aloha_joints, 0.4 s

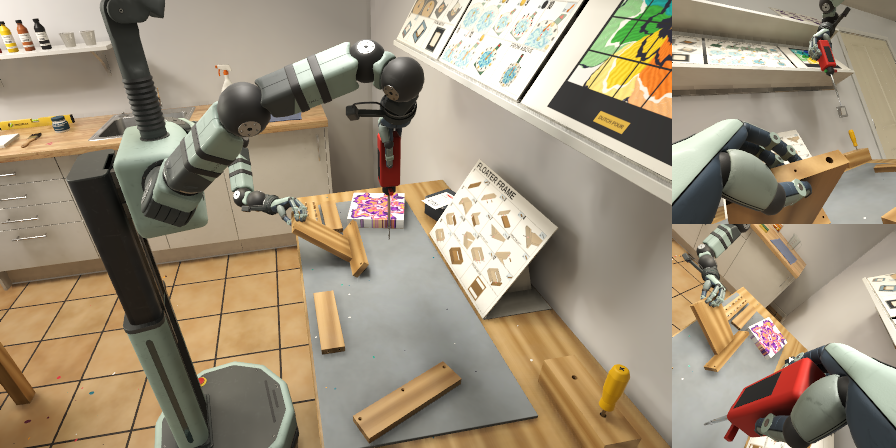R joints 145 28 18 47 54 -93 -127, 517 -346 474, -3 1 -100, 34 94 -1, 35, tips 9 14 104, 17 60 105, 4 62 105, -11 62 102. L joints 66 46 44 120 -61 0 -99, 377 10 159, 20 -88 -44, -68 20 -71, 12, tips 14 -23 105, 21 -47 105, 3 -48 104, -10 -49 101. Torso joints 834. Base. Camera 185 -1081 816, 24 82 -53, 95 -32 -7
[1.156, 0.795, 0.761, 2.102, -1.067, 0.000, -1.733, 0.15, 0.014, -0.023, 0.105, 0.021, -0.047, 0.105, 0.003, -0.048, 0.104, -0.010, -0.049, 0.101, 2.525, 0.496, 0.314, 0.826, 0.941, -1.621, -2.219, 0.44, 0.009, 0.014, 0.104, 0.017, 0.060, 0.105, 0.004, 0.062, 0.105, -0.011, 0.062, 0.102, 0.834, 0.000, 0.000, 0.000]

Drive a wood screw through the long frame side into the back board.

[0.724, 0.631, 0.940, 1.753, -1.287, -0.317, -1.966, 0.00, 0.018, -0.053, 0.092, 0.016, -0.031, 0.098, 0.004, -0.042, 0.101, -0.010, -0.047, 0.101, 2.528, 0.496, 0.314, 0.828, 0.943, -1.620, -2.220, 0.25, 0.018, 0.066, 0.075, 0.017, 0.029, 0.090, 0.004, 0.045, 0.099, -0.009, 0.051, 0.100, 0.834, 0.000, 0.000, 0.000]
